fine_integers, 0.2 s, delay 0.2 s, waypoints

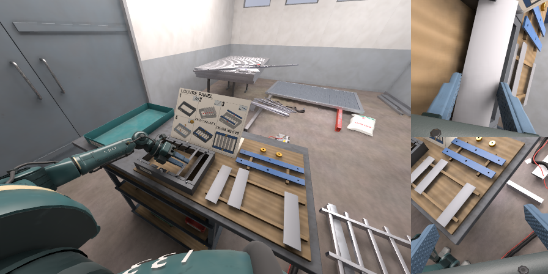R 348 -391 288, 53 48 -70, 64 -77 -5, 110. L 480 259 66, 22 -77 -60, -8 -63 77, 47. Base. Camera 111 28 540, 75 26 -61, 32 -95 0
34809,-39127,28848,-25002,-8751,-10221,11000,48047,25936,6572,22354,267,2950,4696,0,0,0

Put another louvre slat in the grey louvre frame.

34887,-39093,28844,-24900,-8853,-10239,11000,48299,27209,4827,22410,300,2833,5695,12,4,9
